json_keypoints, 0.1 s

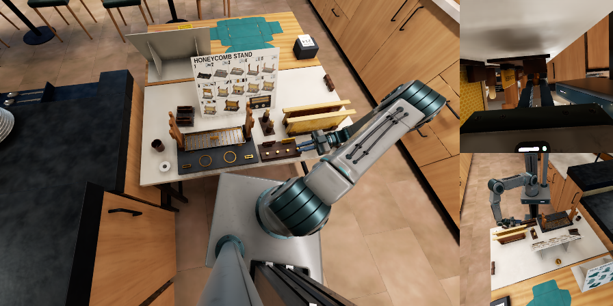R 384 -123 855, -28 91 -31, -96 -29 0, 13. Base. Head 8 66. Camera -17 158 1598, 40 6 -91, 14 -99 0
{"arm": {"points": [417.1, -232.1, 891.6, 399.4, -118.1, 854.7, 368.1, -127.7, 854.6]}, "base": [0.0, 0.0, 0.000], "head": [0.139, 1.150]}

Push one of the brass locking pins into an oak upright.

{"arm": {"points": [417.2, -232.2, 898.5, 396.9, -119.0, 861.6, 370.7, -127.0, 861.5]}, "base": [0.1, 0.0, 0.001], "head": [0.137, 1.148]}
